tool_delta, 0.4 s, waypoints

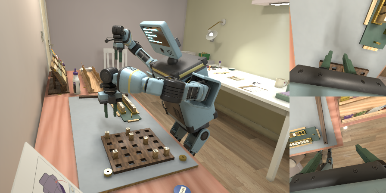R -191 252 1478, 0 100 0, -39 0 92, 110. L -156 437 897, 0 100 0, 92 0 39, 33. Base. Camera 1509, 2 35 94, 100 -4 0

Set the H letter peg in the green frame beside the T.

R500500500 L396459509500500500500 B500500500
